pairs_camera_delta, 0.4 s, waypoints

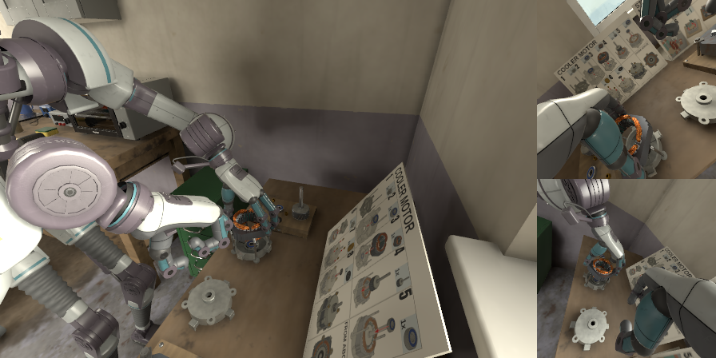R -122 143 437, 5 86 51, 78 -35 51, 21, tips 24 29 134, 25 87 136, 8 54 93. L -56 112 664, 7 84 54, -88 -20 43, 108, tips 23 5 154, 30 -124 155, 6 -123 155. Base. Camera 535, -4 -86 -51

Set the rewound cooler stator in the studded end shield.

R: position x=-1 y=+0 z=+0 grip=+1 thumb thumb_x=+0 thumb_y=-1 thumb_z=+0 index index_x=+0 index_y=+0 index_z=-1 middle middle_x=+0 middle_y=+0 middle_z=+0 | L: position x=-1 y=+7 z=+4 rotation rx=+0.0 ry=+0.0 rz=-0.1 grip=-15 thumb thumb_x=-1 thumb_y=-31 thumb_z=+2 index index_x=-2 index_y=+24 index_z=+3 middle middle_x=+2 middle_y=+9 middle_z=+0 | base forward=+0 left=+0 turn_left=+0.0
